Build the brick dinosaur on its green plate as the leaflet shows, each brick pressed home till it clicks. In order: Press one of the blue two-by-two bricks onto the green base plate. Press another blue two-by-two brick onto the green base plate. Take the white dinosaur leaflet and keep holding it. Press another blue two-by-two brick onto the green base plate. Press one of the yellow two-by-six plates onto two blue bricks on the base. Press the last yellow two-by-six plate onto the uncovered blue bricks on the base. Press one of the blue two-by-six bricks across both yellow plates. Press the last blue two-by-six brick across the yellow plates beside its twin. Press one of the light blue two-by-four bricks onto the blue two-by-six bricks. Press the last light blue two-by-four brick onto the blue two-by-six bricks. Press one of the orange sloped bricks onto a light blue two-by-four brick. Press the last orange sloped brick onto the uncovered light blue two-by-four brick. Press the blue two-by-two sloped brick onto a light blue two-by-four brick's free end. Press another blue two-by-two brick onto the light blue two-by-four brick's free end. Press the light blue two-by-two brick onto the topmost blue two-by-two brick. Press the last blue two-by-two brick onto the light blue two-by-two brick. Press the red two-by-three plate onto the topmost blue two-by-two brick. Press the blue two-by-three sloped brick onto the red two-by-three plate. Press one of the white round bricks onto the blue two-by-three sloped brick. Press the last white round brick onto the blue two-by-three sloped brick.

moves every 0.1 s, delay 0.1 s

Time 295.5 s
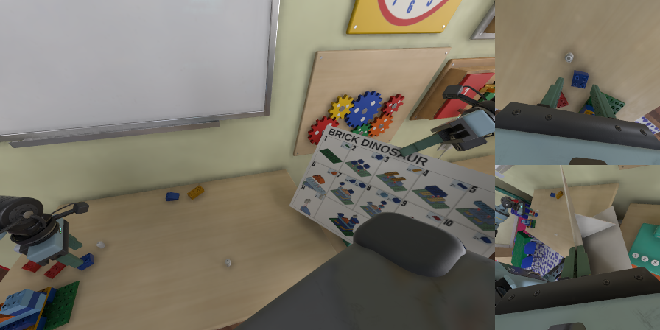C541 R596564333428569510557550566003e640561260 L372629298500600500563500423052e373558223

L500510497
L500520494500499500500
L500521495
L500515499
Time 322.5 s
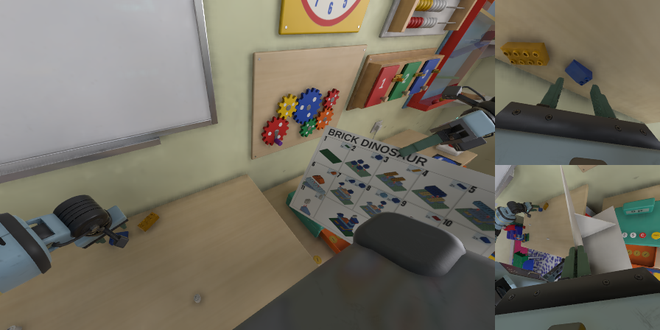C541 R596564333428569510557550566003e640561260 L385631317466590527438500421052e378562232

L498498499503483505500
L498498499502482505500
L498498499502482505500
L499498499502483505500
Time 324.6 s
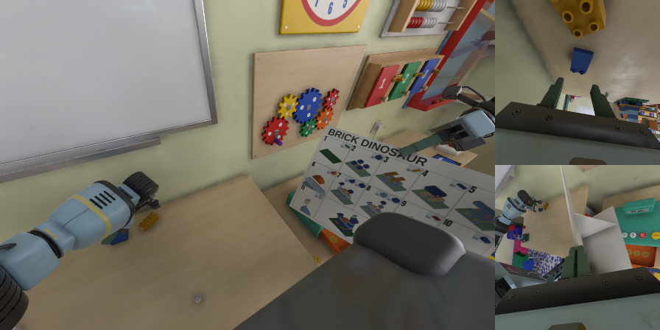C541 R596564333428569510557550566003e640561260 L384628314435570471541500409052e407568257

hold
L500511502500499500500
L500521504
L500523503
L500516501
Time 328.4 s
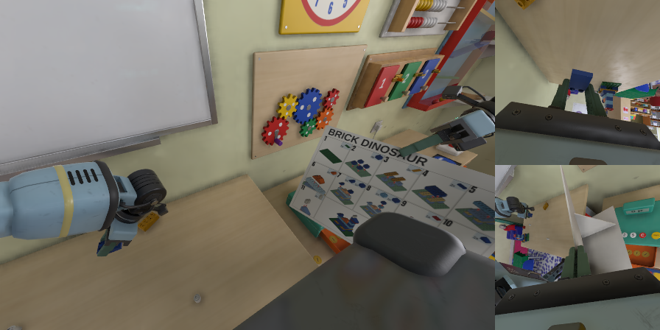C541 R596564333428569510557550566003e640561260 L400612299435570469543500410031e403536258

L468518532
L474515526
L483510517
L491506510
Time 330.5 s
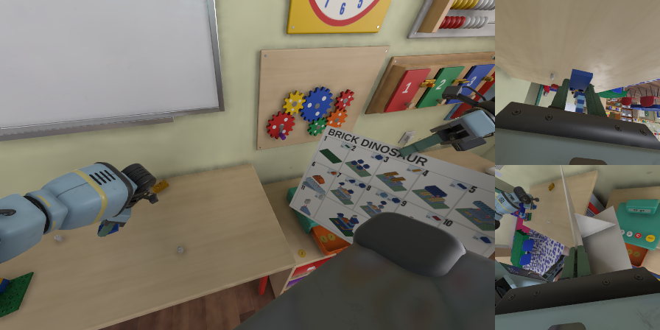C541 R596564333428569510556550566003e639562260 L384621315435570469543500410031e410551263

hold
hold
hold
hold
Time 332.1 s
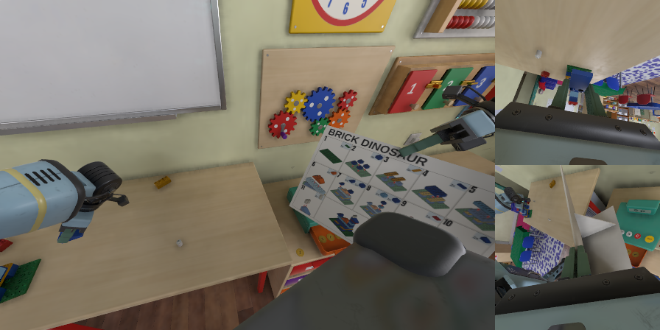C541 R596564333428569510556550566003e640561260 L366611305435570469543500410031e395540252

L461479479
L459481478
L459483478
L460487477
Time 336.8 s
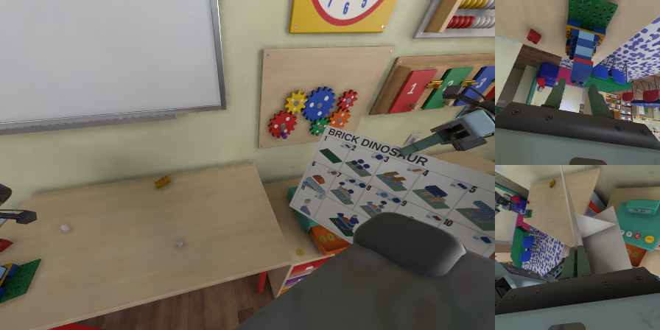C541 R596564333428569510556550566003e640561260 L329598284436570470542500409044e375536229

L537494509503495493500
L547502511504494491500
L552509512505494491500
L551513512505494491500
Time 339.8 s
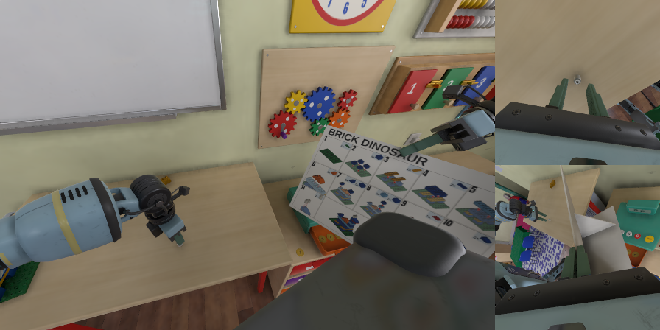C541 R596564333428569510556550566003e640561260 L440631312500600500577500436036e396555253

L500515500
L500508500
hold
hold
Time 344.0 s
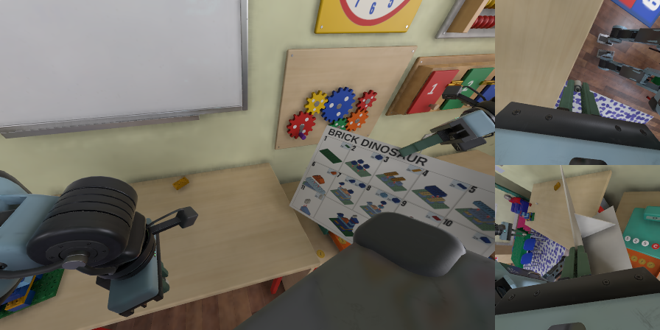C541 R596564333428569510556550566003e640561260 L457594273500600500543500410015e386532243

B521535499
B522536499
B523537500
B524538500
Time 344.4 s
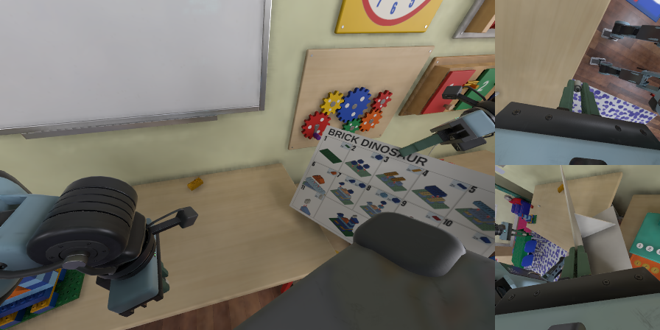C541 R596564333428569510556550566003e640561260 L457594273500600500543500410015e386532243

B525539500
B525540500
B524540500
B524540500
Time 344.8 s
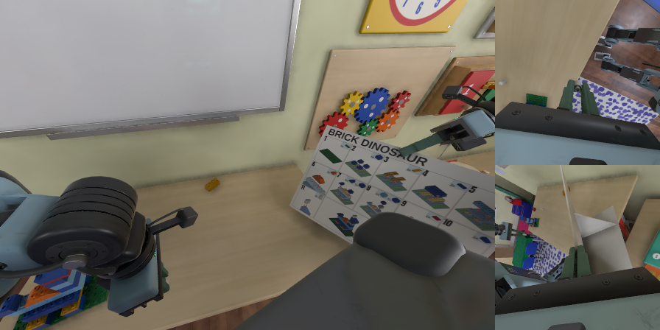C541 R596564333428569510556550566003e640561260 L457594273500600500543500410015e386532243

B524539500
B524539500
B524538500
B523537500
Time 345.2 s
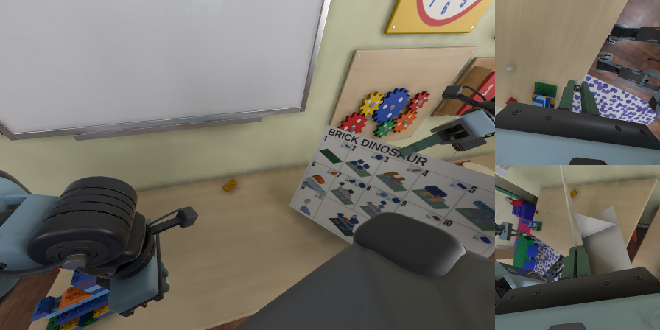C541 R596564333428569510556550566003e640561260 L457594273500600500543500410015e386532243

B523536500
B522535500
B520533500
B519532500
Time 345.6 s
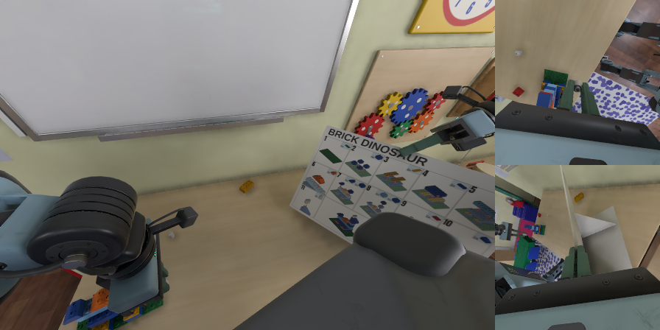C541 R596564333428569510556550566003e640561260 L457594273500600500543500410015e386532243

B518530500
B517527500
B515524500
B514522499
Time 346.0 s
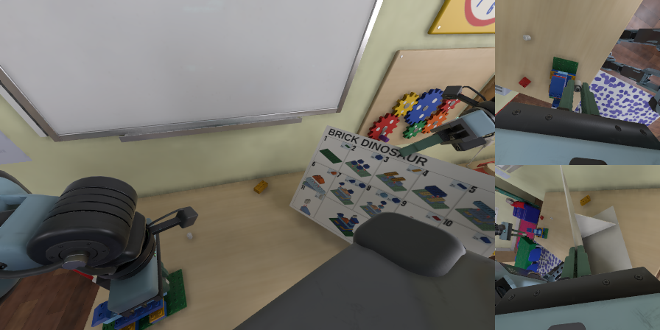C541 R596564333428569510557550566003e640561260 L457594273500600500543500410015e387532243

B512519499
B510517500
B508514501
B507511500
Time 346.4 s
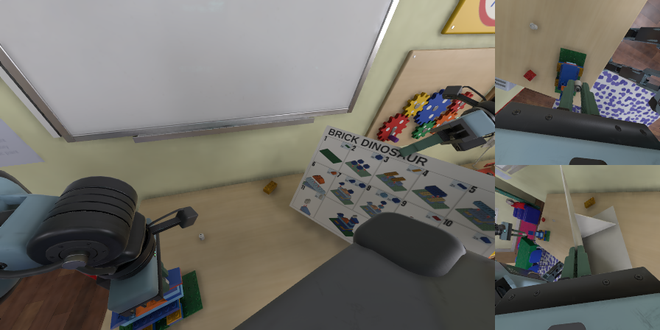C541 R596564333428569510557550566003e640561260 L457594273500600500543500410015e387532243

B505508500
B503505500
hold
hold
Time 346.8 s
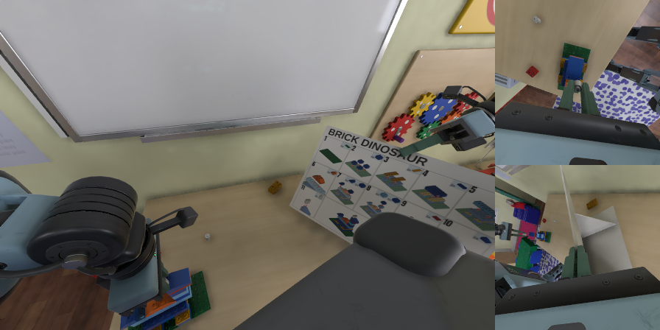C541 R596564333428569510557550566003e640561259 L457594273500600500543500410015e387532243

hold
hold
hold
L500503500
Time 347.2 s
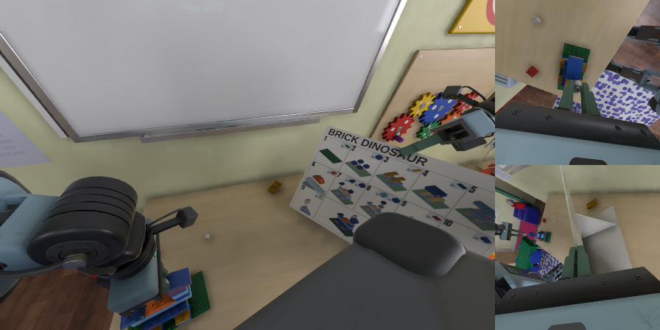C541 R596564333428569510556550566003e640561260 L457594273500600500543500410015e386532243

L501506501500501500500
hold
L500502500
hold
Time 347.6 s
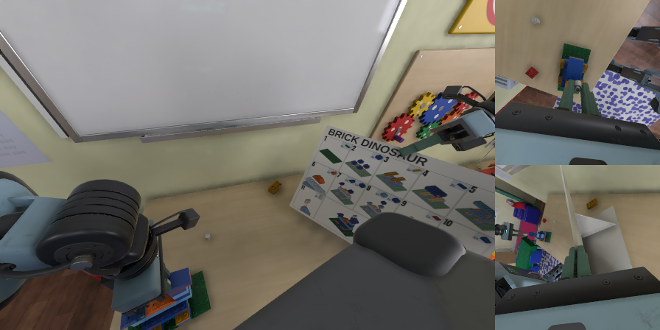C541 R596564333428569510557550566003e640561260 L457595273500600500542500409015e387533243

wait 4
L499503501
L499507502
L499508502
L500506501
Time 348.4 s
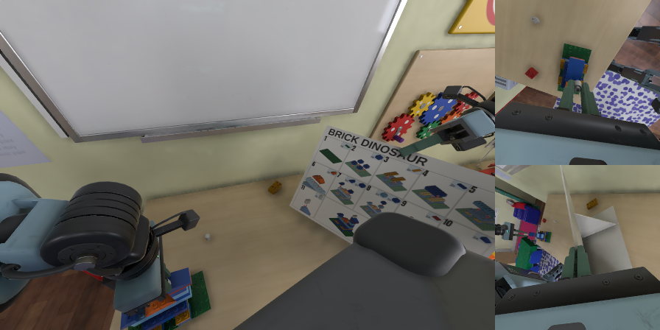C541 R596564333428569510557550566003e640561260 L457597273500600500542500409015e387534244

L500504500
L500504499
L500504499
L500505500
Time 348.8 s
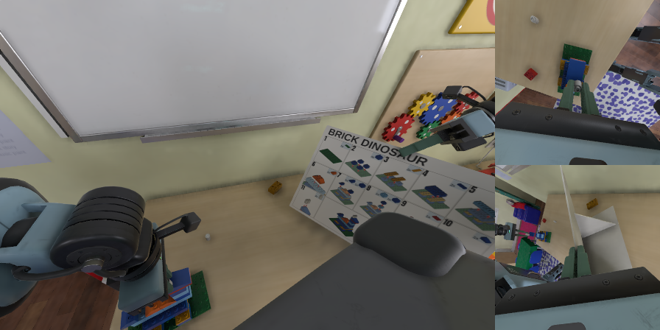C541 R596564333428569510556550566003e640561260 L457599274500600500542500409015e387535244

hold
hold
L500501500
L500500500
L500499500
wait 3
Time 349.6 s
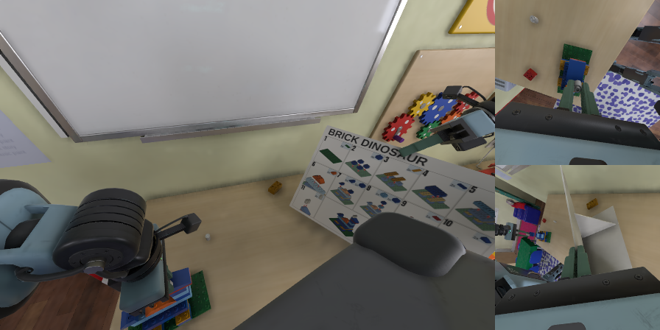C541 R596564333428569510557550566003e640561260 L457600274500600500542500409014e387535244

L500503500
L500506500
L500508499
L500509499
L499510499
L499509499
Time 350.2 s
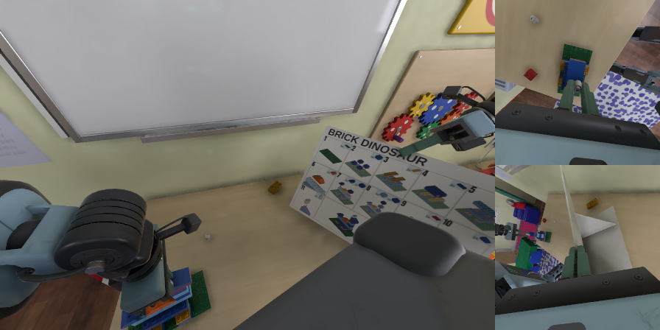C541 R596564333428569510556550566003e640562260 L457600274500600501542501409015e387536244

L499505499
L499501499
hold
L500500499
hold
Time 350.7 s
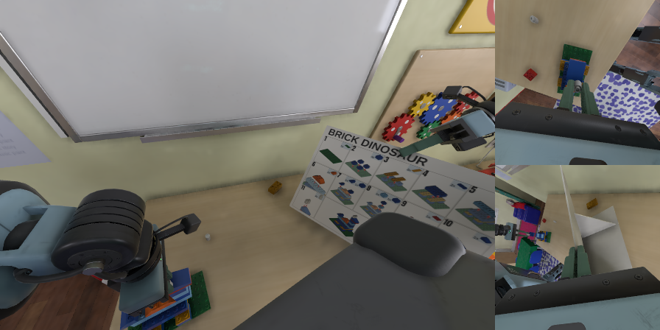C541 R596564333428569510557550566003e640561260 L457600273500600500542500409014e386536244

L500500500
L500500500500500500513
hold
hold
hold
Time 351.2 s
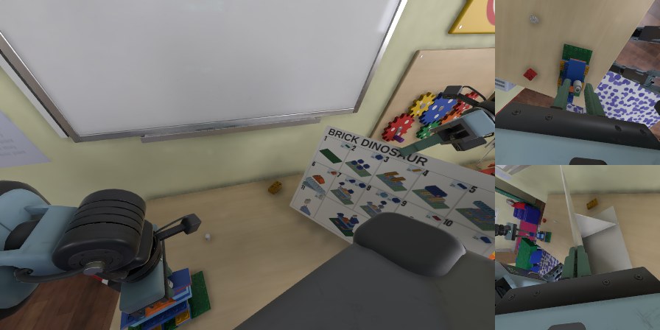C541 R596564333428569510557550566003e640561260 L457600273500600500542500409027e387536244

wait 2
L500490502
L500480506
L502481517500501500500
L504488527500503500508
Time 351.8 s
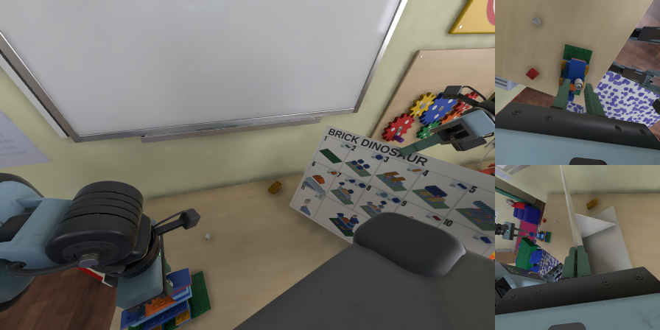C541 R596564333428569510557550566003e640561260 L457596275500600500542500409027e387534244

L505497532500504500500e515497514
L504504532500503500500
L503508525500502500500
L502512517500502500500
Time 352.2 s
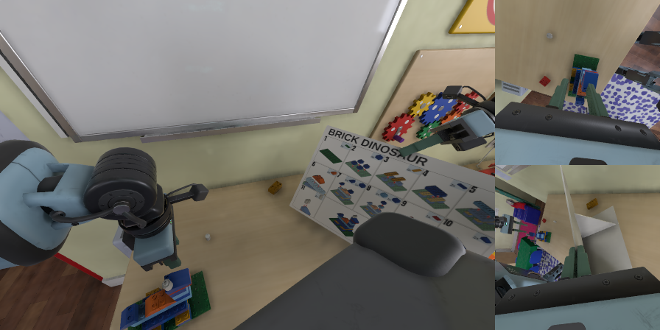C541 R596564333428569510557550566003e640561260 L459593287500600500538500408035e392532249

L503520518501502500500
L503529523501502500500
L504537528500503500500
L504542531500503500500
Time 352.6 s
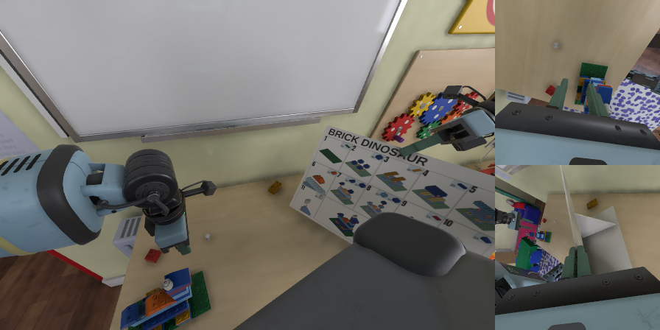C541 R596564333428569510557550566003e640561260 L460602296500600500535500406035e397538254

L505543531501503499500
L505542529501503500500
L504536525501503500500
L503529521
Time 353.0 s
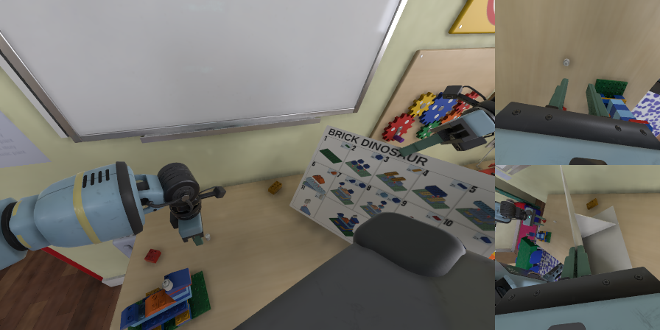C541 R596564333428569510557550566003e640561260 L462620309500600499531499405035e405550260

L502519514501501500500
L501511508
L501505503
L500501501
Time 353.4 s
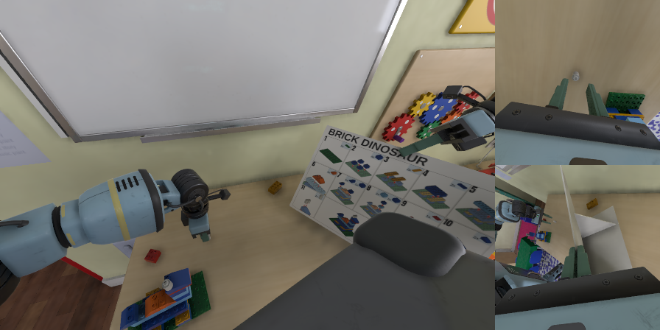C541 R596564333428569510557550566003e640561260 L463629316500600500529500404035e411555262

hold
hold
hold
L501510502
L502520504
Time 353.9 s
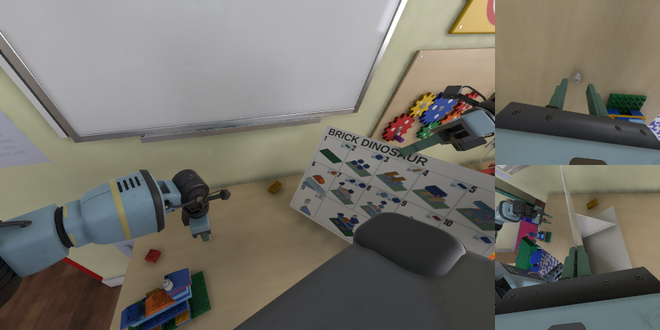C541 R596564333428569510557550566003e640561260 L463629316500600500529500404035e411556262

L502522502
L501515501
L500508500
L499503500
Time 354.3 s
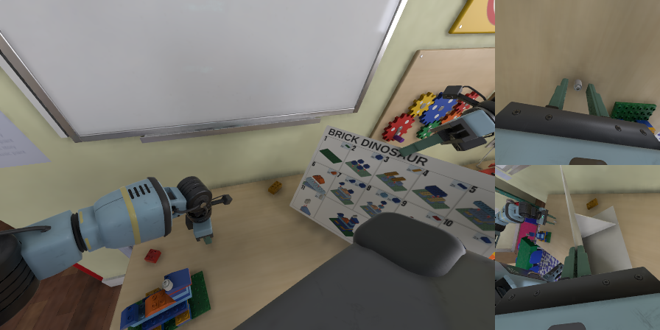C541 R596564333428569510557550566003e640561260 L463636317500600500529500404035e414560263

hold
L500500500500500500465
hold
hold
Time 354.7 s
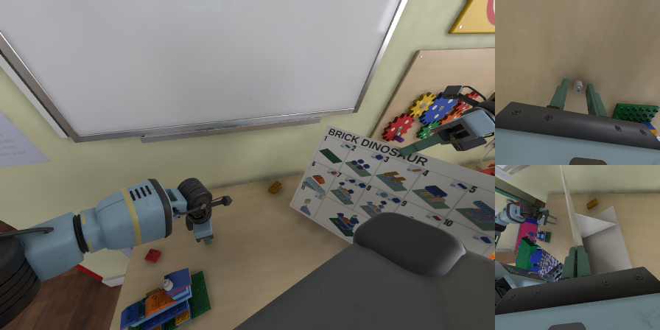C541 R596564333428569510557550566003e640561260 L463638317500600500529500404026e414561263

hold
hold
hold
L499489496500504500500
L498478492500508500500
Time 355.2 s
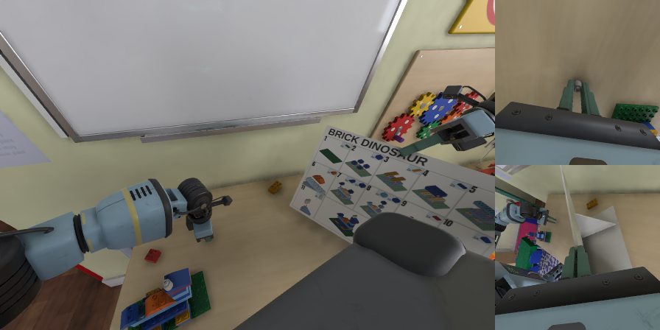C541 R596564333428569510557550566003e640561260 L463638317500600500529500404015e414561263

L497473487500513500500e486480496
L496474483500517499500e484480494
L496475482499518499500
L496475482499518500500
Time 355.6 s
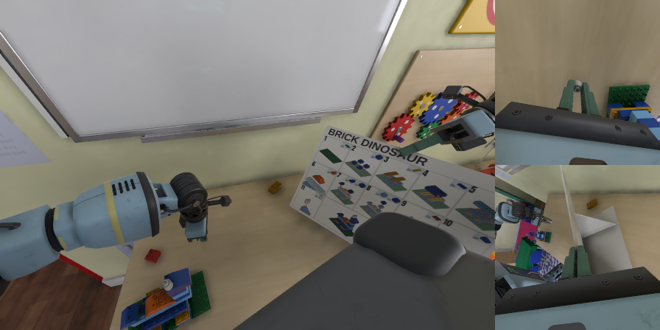C541 R596564333428569510556550566003e640561260 L462628312500600501511501401015e408553261

L496475482500519500500
L496475482500519500500
L496475482500519500500
L496474482500519500500
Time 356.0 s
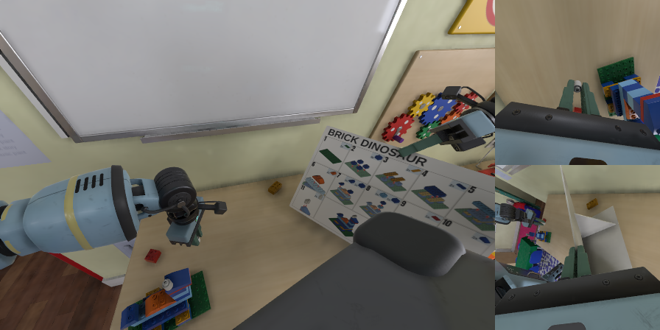C541 R596564333428569510556550566003e640562260 L461617304500600500483500401015e401547257

L496475481499519500500
L496475482499518500500
L496476482500518500500
L496476482500519500500
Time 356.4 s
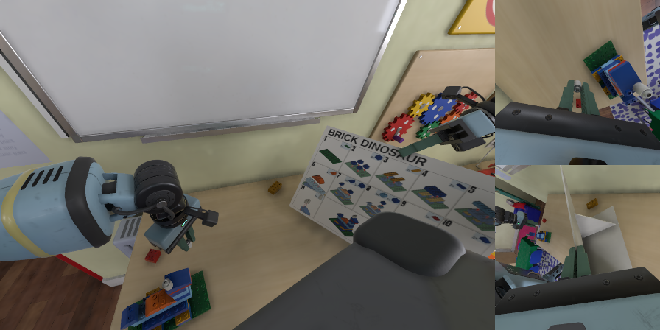C541 R596564333428569510556550566003e640562260 L459606296500600500456500410015e396540253

L496477482500518500500
L496479483500517500500
L497484486499514500500
L498489489499511500500
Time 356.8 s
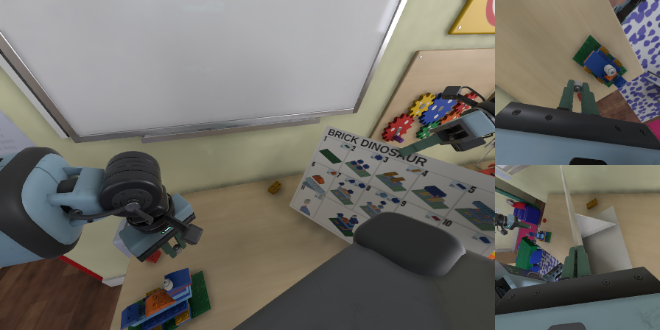C541 R596564333428569510556550566003e640562260 L457596289500600501433501425015e391535249

L498492490500510500500e495493494
L498493490500511500500e495493494
L497494489500512500500
L498495488500512500500
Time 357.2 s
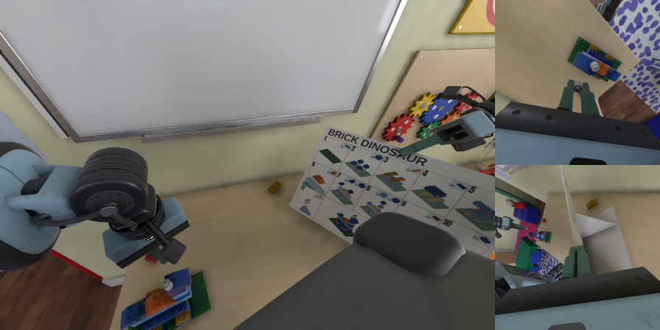C541 R596564333428569510557550566003e640561260 L456592284500600500422500438015e389532246

L498498488500511500500
L498500490500510500500
L498503492499509500500
L499505493499507500500
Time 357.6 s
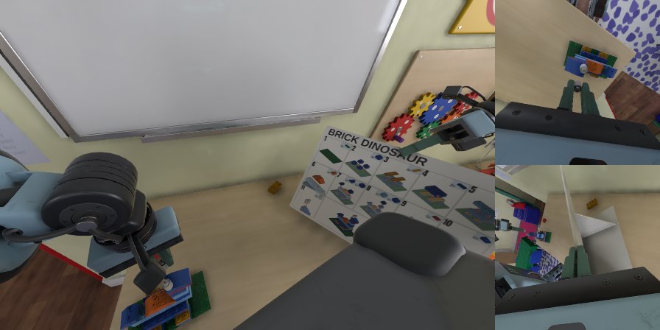C541 R596564333428569510556550566003e640561260 L455591279500600500412500452015e387532244

L499504496
hold
hold
hold
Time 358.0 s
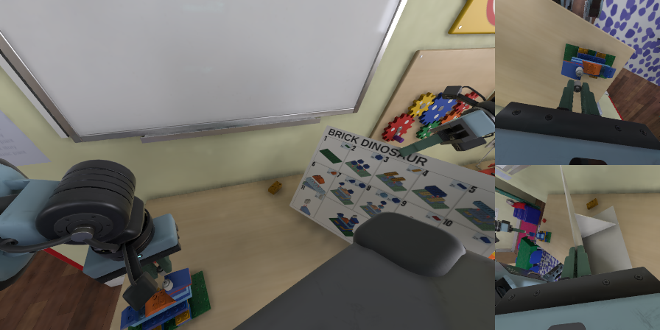C541 R596564333428569510557550566003e640561260 L455592277500600499410500457015e386533243

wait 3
L500502499501501500500
L500504499502501500500
L500510499
L500514499
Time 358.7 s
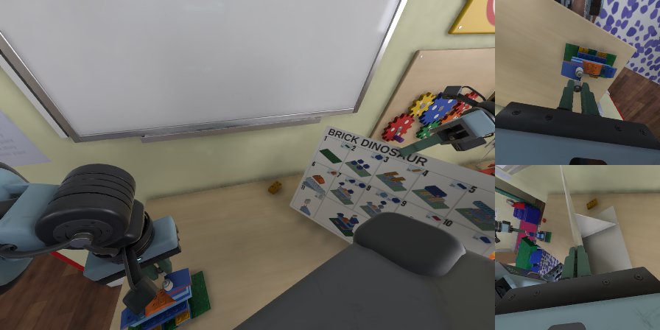C541 R596564333428569510556550566003e640561260 L455593277500600501409500458015e386534243

L500513499
L500508499
L500505500
L500504500
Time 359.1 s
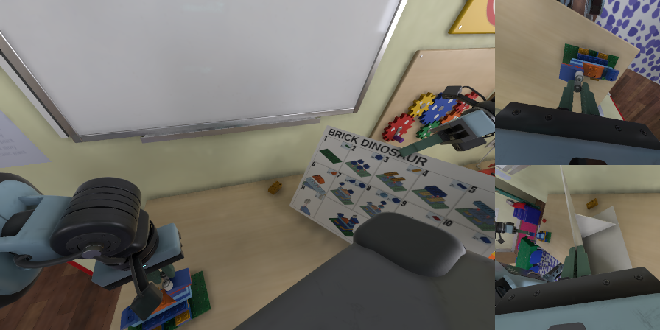C541 R596564333428569510557550566003e640561260 L455598277500600501409500458015e386537243

L500504500
L500504499
L500505499
L500507500
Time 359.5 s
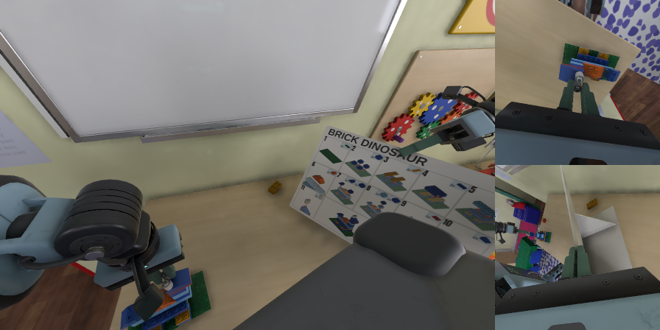C541 R596564333428569510556550566003e640562260 L455599277500600502409500458015e386537244

hold
hold
L500506499
L500504499500500500500
hold
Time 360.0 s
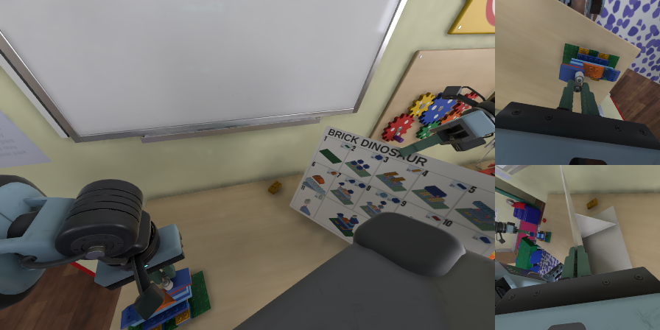C541 R596564333428569510557550566003e640562260 L455599277500600501409500458015e386537244

hold
L500501499
L500499499
L500498499
L500498499499500501500
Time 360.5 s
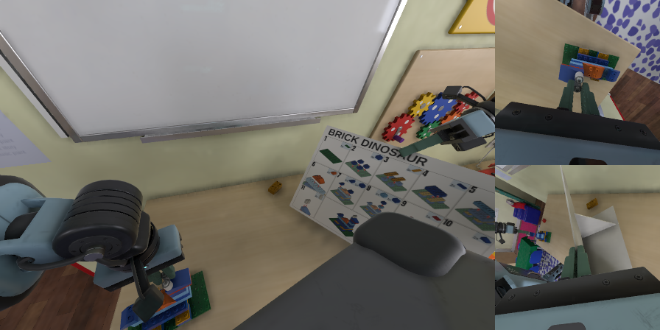C541 R596564333428569510557550566003e640561260 L455598277500600501409500458015e386537243

hold
L500501500
L500503500
L500504500
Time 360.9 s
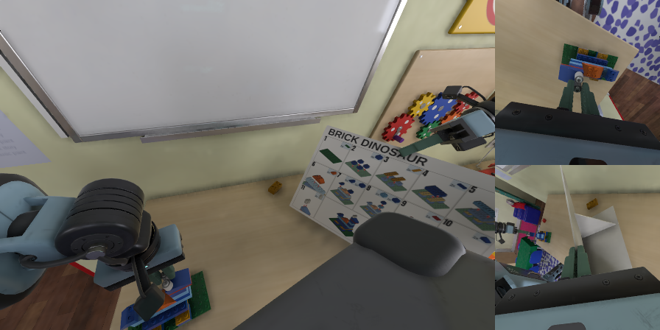C541 R596564333428569510556550566003e640561260 L455598277499600500409499458015e386537244

L500505500e500499500
L500505500
L500504500
hold
